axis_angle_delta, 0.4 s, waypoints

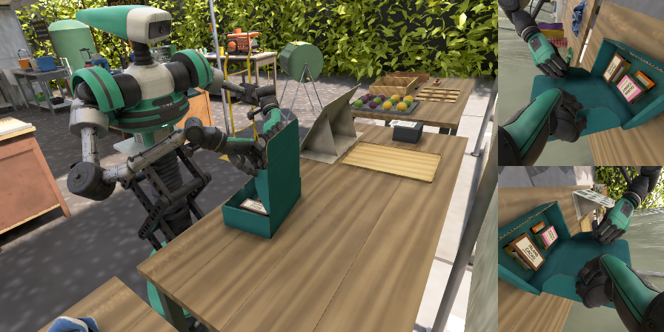R 550 -48 209, 65 3 -76, -6 100 -1, 0, tips 18 47 118, 21 60 123, 4 59 122, -13 70 122, -28 72 109. L 525 153 207, 63 11 -77, -18 98 0, 1, tips 18 -46 118, 20 -60 123, 4 -63 123, -12 -67 122, -27 -69 109. Base. Camera 1019 -613 618, -58 67 -46, 78 62 -9

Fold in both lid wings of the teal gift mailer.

right position: -0.1 0.3 -0.1; rotation: -0.39 0.46 0.80 0.2; thumb: -0.1 0.8 -0.2; index: -0.1 -1.2 -0.3; middle: 0.0 -0.3 0.1; ring: 0.0 -1.2 0.0; little: 0.0 -1.2 0.0
left position: 0.1 -0.3 0.1; rotation: -0.36 -0.15 -0.92 0.2; gripper: 0.0; thumb: 0.0 -1.6 -0.7; index: 0.0 1.6 -0.5; middle: 0.1 0.7 -0.1; ring: 0.0 0.7 0.0; little: -0.1 0.7 0.0
base: 0.0 0.0 -0.1
